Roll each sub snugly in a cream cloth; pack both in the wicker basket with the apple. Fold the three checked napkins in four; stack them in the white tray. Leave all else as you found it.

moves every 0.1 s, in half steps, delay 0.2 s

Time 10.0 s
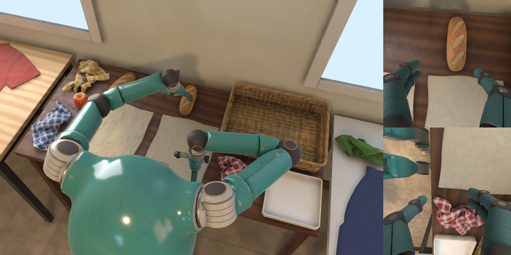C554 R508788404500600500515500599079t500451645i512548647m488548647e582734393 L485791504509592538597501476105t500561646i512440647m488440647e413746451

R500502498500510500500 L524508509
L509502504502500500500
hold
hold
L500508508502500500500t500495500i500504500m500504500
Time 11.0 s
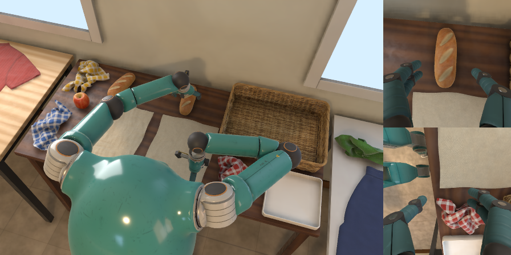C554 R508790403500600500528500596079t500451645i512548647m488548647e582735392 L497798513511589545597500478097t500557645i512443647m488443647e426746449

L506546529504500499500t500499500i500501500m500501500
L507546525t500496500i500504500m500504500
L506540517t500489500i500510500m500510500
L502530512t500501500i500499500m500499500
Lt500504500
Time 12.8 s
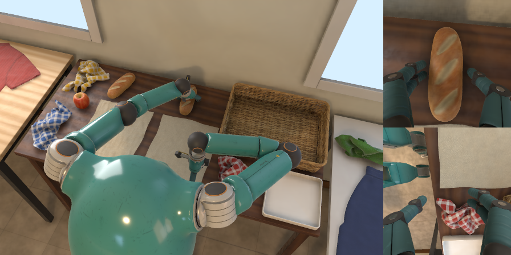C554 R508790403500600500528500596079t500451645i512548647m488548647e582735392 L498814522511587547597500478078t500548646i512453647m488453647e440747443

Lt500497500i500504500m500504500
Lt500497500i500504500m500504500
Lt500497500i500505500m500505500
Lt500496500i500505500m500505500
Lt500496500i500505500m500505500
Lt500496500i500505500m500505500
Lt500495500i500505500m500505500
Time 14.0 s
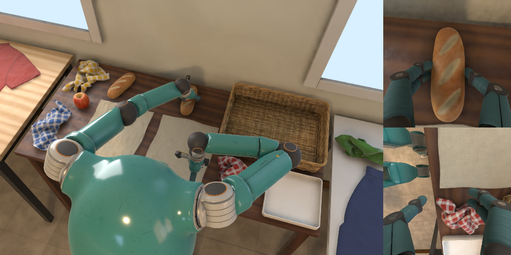C554 R508790403500600500528500596079t500451645i512548647m488548647e582735392 L498814522511587547597500478060t500541645i512467647m488462647e440747443

Lt500490499i500504499m500505500
Lt500492499
Lt500493499i500506499m500506500
Lt500493499
Li500506499m500506499
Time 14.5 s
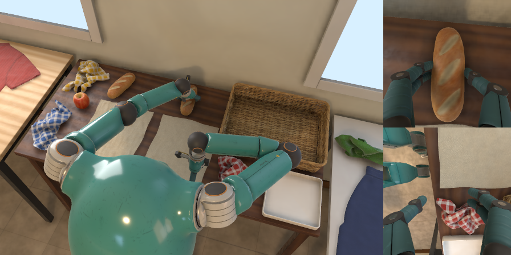C554 R508790403500600500528500596079t500451645i512548647m488548647e582735392 L498814522511587547597500478057t500540645i512468647m488463646e440747443

Li500506499
L500498500
L500486498500502500500
L497470496500504500500
L496456491500504500500
L495450485500506500500
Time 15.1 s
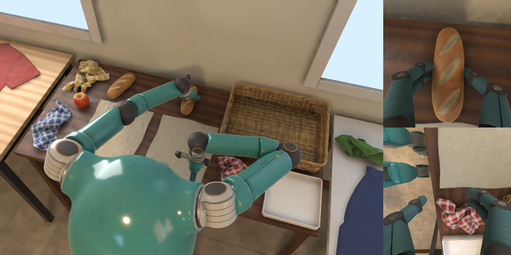C554 R508790403500600500528500596079t500451645i512548647m488548647e582735392 L498812522511587547597500477054t500538645i512470647m488465646e438747444

L494456479500514500500t500493500i500505499m500505500e450504516
L491470473498522500500
L489480464498528500500
L489480455500532500500t500493499i500506499m500505499
L489484443500534500500
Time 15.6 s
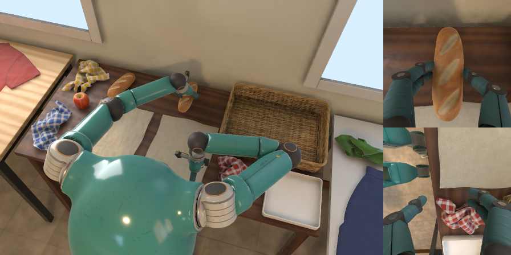C554 R508790403500600500528500596079t500451645i512548647m488548647e582735392 L497801516517588545593500464052t500537646i512471646m488466646e426747448

L489486435500534500500
L488490431498534500500
L488492429498534500500
L490492429500534500500
L490494429500534500500e454512493
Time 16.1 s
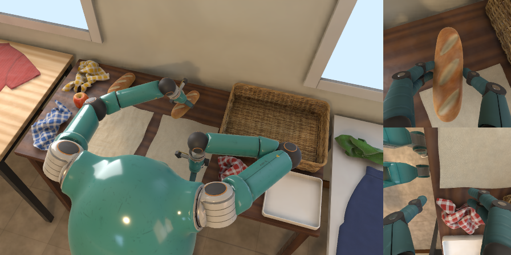C554 R508790403500600500528500596079t500451645i512548647m488548647e582735392 L494798502529587539580500440051t500537645i512471646m488466646e409750450

L489496433498536498500
L489498437498536498500
L492498438500534500500
L493500436500534500500
L491504436498534500500t500493499i500506499m500505500
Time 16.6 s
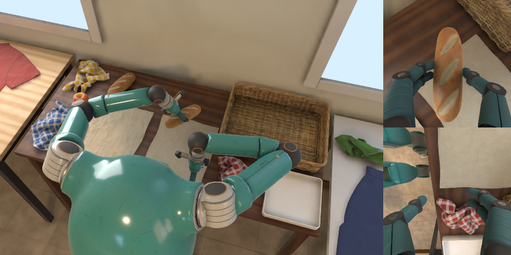C554 R508790403500600500528500596079t500451645i512548647m488548647e582735392 L491796481541587526554500416050t500536645i512471646m488467646e396752448

L491504435498534500500
L493506434500534500500
L493508434500534500500
L494508438500534500500
L494508440500534500500
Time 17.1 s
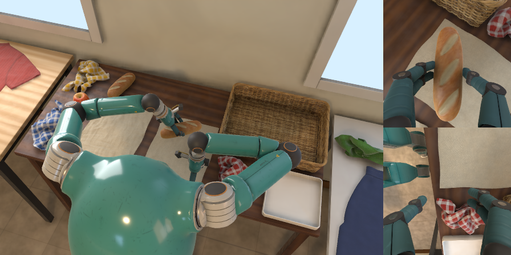C554 R508790403500600500528500596079t500451645i512548647m488548647e582735392 L490798463547587512525500403050t500536645i512472646m488467646e389752447

L495512444498536500500
L494514450498536500500
L496514458500534500500
L497514464500532500500
L496518470500526500500
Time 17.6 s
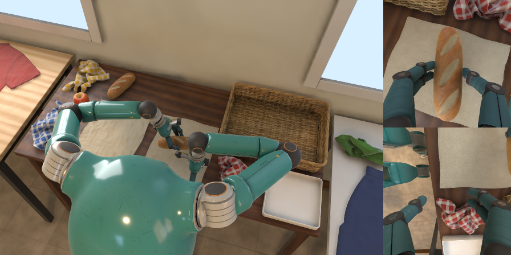C554 R508790403500600500528500596079t500451645i512548647m488548647e582735392 L488801448548588496492500400049t500536645i512472646m488468646e386753446

L498526478498516500500
L498536482498510500500
L497542484500508500500
L498538490
L499528494500502500500
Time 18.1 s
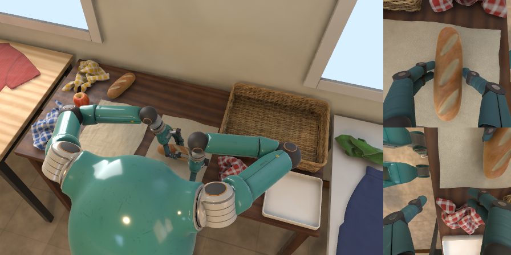C554 R508790403500600500528500596079t500451645i512548647m488548647e582735392 L487808441547588487474500403049t500536645i512472646m488468646e386755444

L500514498
hold
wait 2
L500500500t500497500i500502500m500502500
Lt500501500i500501500m500501500
Lt500502500i500499500m500498500
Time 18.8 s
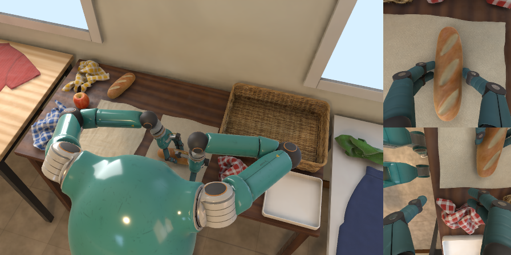C554 R508790403500600500528500596079t500451645i512548647m488548647e582735392 L487813440546588487473500404049t500536645i512472646m488468646e386758443

Lt500503500i500497500m500497500
Lt500504500i500495500m500495500
Lt500507500i500487500m500492500
Lt500515500i500480500m500485500
Lt500511500
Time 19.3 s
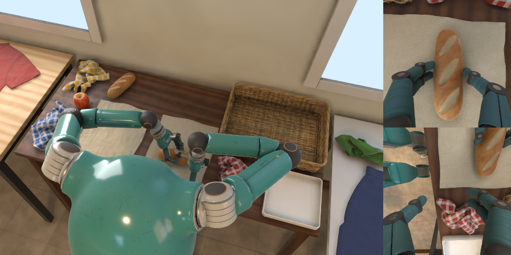C554 R508790403500600500528500596079t500451645i512548647m488548647e582735392 L487813440546588487473500404054t500538645i512471647m488466647e386758443

hold
hold
Lm500498500
hold
hold
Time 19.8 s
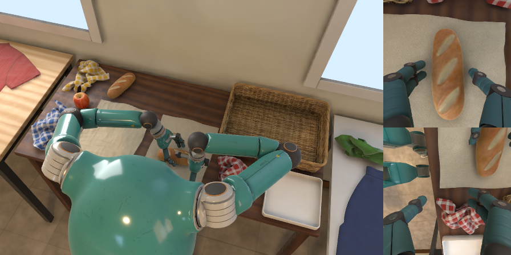C554 R508790403500600500528500596079t500451645i512548647m488548647e582735392 L487813440546588487473500404085t500551646i512450647m488450647e386758443

hold
R500508500t500504500i500496500m500496500 L496476501501500504500t500495500i500504500m500504500
R500516500t500512500i500488500m500488500 L490450502504500507500t500494500i500505500
R500522498 L480434502505502513500m500505500
R499526496t500510500i500488500m500488500 L469434498506500519500i500505500m500505500
R500524498t500511500i500488500m500488500e498508498 L456456493506500521500i500503500
R500518498t500503500i500497500m500497500 L442484483505500524500t500499500
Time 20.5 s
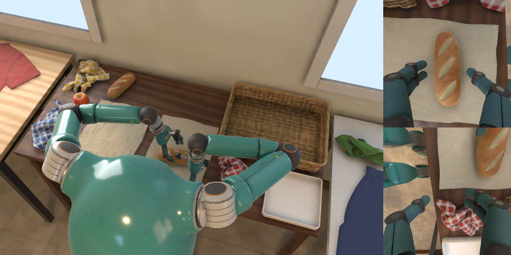C554 R508792403500600500528500596067t500458645i512542647m488542647e582737391 L485806440543589488473500404077t500547646i512453647m488453647e386752446

R498514498t500514497i500490498m500490498 L424498468505500524500t500502500m500500499
R498514498t500504500i500496500m500496500 L414500458507500523500t500498500i500503500m500503500
R498516498t500510498i500491498m500491498 L412502448507500523500i500501500m500501500
R500516498t500498502i500499501m500499501 L415502444506500521500t500496500i500502500m500503500
R500520498t500498501 L428508445504502522500t500499500i500499500m500499500
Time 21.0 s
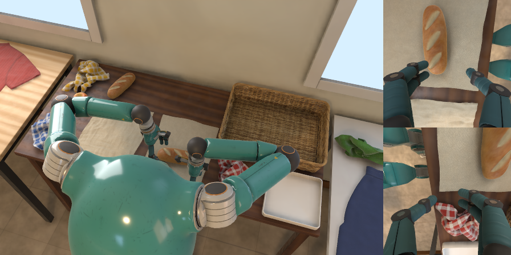C554 R508798402500600500528500596037t500473644i512528646m488528646e582740391 L467799434522597494473500404073t500546646i512457647m488457646e380744448

R497526496 L443518450505500524500
R497528496i500501500m500501500 L463530460504500520500
R498524498 L478536472503500514500
L489524486502500508500
R500504498 L497508496
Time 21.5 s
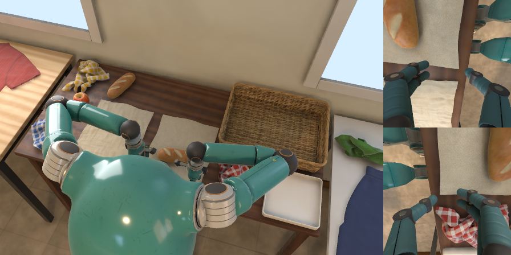C554 R507804401500600500528500596037t500472645i512527647m488527647e581744390 L449802421503600499473500404070t500544646i512457647m488457646e377745446

hold
hold
R501506504 L502506502t500496500i500504500m500504500
R499512506t500504499i500497499m500497499 L502512502t500488500i500512500m500512500
R500518508t500502500i500498500m500498500 L503520504m500512500
